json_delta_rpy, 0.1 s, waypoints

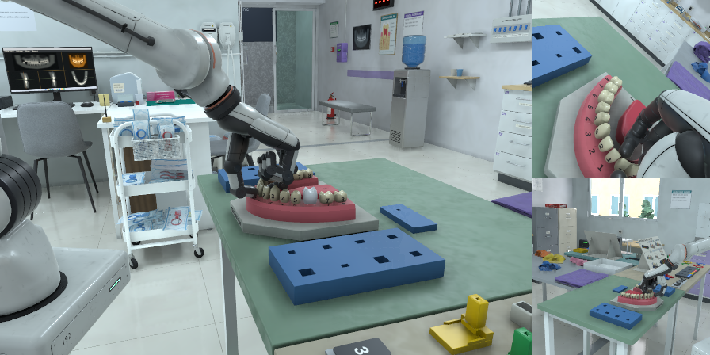R 476 171 46, 0 0 -100, 83 55 0, 8, tips 25 45 154, 25 85 155, 10 63 93, -14 60 82, -31 58 75. Base. Camera 571 -543 301, -12 95 -28, 99 12 -2

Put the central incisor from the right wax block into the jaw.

{"arm": {"position": {"x": 0.3, "y": 0.2, "z": 0.3}, "rotation": {"roll": 0.1, "pitch": 0.0, "yaw": -0.8}, "grip": 0.08, "thumb": {"thumb_x": 0.1, "thumb_y": -1.9, "thumb_z": 0.3}, "index": {"index_x": -0.9, "index_y": 6.3, "index_z": 2.0}, "middle": {"middle_x": -1.0, "middle_y": -1.0, "middle_z": 9.0}, "ring": {"ring_x": 0.0, "ring_y": -1.8, "ring_z": 7.2}, "little": {"little_x": 0.9, "little_y": -1.8, "little_z": 5.7}}, "base": {"forward": 0.6, "left": 0.6, "turn_left": 0.0}}
